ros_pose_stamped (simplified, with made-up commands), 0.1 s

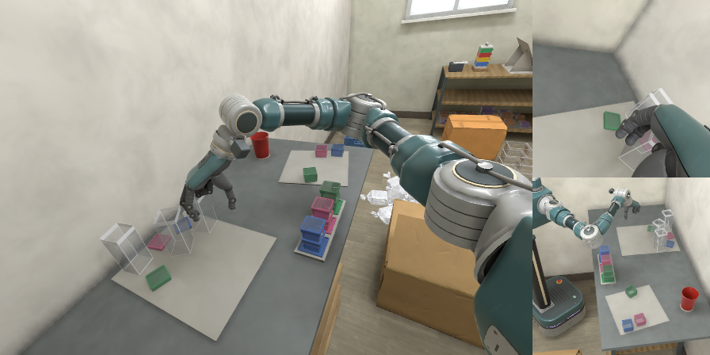R 463 -379 221, 0 5 -100, 99 12 0, 68, tips 15 5 124, 24 88 126, 6 88 125, -10 40 66, -22 39 60. Base. Camera 339 59 577, -2 -83 -56, -99 11 -13
pose: {position: {x: 0.4626, y: -0.3788, z: 0.2207}, orientation: {x: -0.661, y: -0.750, z: -0.016, w: 0.017}}
gripper: {position: 0.0681}
thumb: {thumb_x: 0.0155, thumb_y: 0.0052, thumb_z: 0.1242}
index: {index_x: 0.0240, index_y: 0.0884, index_z: 0.1258}
middle: {middle_x: 0.0065, middle_y: 0.0882, middle_z: 0.1253}
ring: {ring_x: -0.0100, ring_y: 0.0402, ring_z: 0.0661}
little: {little_x: -0.0216, little_y: 0.0387, little_z: 0.0599}
base: {forward: 0.0000, left: 0.0000, turn_left: 0.000}

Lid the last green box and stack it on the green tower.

pose: {position: {x: 0.5139, y: -0.3798, z: 0.1964}, orientation: {x: -0.758, y: -0.652, z: -0.018, w: 0.011}}
thumb: {thumb_x: 0.0155, thumb_y: 0.0046, thumb_z: 0.1243}
index: {index_x: 0.0240, index_y: 0.0890, index_z: 0.1257}
middle: {middle_x: 0.0065, middle_y: 0.0881, middle_z: 0.1253}
ring: {ring_x: -0.0100, ring_y: 0.0403, ring_z: 0.0661}
little: {little_x: -0.0212, little_y: 0.0391, little_z: 0.0595}
base: {forward: -0.0001, left: -0.0002, turn_left: 0.000}
